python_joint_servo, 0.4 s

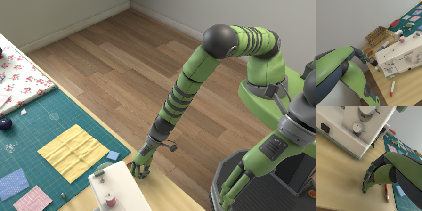R joints -24 64 -40 108 -21 -27 31, 677 -228 28, 6 0 -100, 100 1 6, 15, tips 15 25 147, 23 55 144, 6 56 144. L joints -18 14 -2 93 -37 45 30, 653 191 503, 0 0 -100, -100 0 0, 118, tips 15 27 141, 23 -110 144, 6 -110 144. Torso joints 528. Camera 973 336 1041, -39 -59 -70, -82 58 -3
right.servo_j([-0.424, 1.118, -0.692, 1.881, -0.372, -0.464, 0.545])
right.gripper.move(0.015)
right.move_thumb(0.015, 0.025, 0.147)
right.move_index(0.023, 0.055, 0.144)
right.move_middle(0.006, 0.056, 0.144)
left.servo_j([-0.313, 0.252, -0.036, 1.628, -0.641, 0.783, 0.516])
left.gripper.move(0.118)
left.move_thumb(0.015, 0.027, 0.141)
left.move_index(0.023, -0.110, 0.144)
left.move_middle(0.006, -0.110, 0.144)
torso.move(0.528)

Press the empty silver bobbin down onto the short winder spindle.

right.servo_j([-0.463, 0.898, -0.666, 1.915, -0.464, -0.294, 0.529])
right.gripper.move(0.000)
right.move_thumb(0.016, 0.032, 0.147)
right.move_index(0.022, 0.050, 0.142)
right.move_middle(0.006, 0.053, 0.143)
